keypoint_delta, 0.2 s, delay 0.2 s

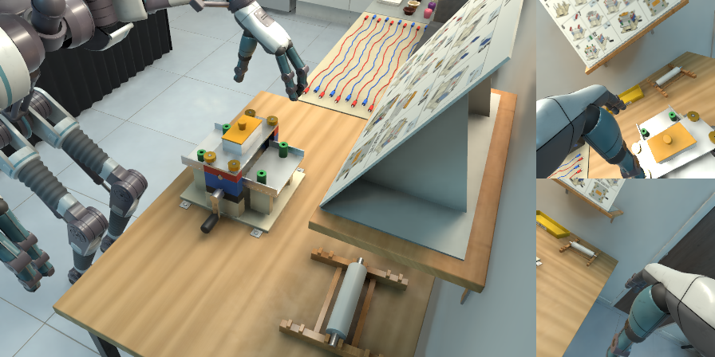R -362 492 375, 1 100 2, 88 0 -47, 119, tips 21 -14 152, 33 129 154, 9 130 155. L 2 524 873, 0 100 0, -89 0 45, 119, tips 21 14 152, 33 -129 154, 9 -130 154. Base. Camera 1607, 1 68 73, 100 -1 0

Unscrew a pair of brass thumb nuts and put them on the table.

R496514496505499512501501504t500500500i500500500m499500500 L500500500t500500500i500500500m500500500 B500500500
